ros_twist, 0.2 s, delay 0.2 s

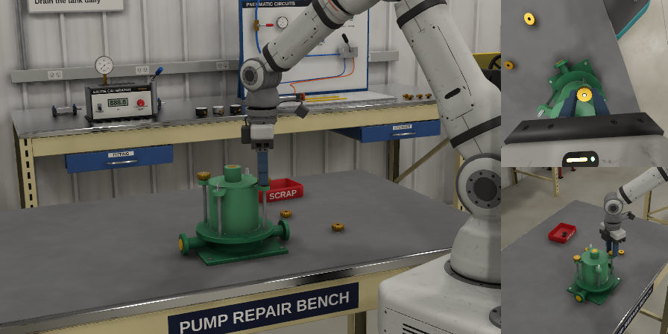R 564 90 172, 0 0 -100, -75 66 0, 29. Camera -557 1069 544, 74 -63 -23, -65 -76 -2

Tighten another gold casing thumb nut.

twist: {linear: {x: 0.000, y: 0.000, z: 0.000}, angular: {x: 0.01, y: 0.00, z: -0.03}}
gripper: {position: 0.046}
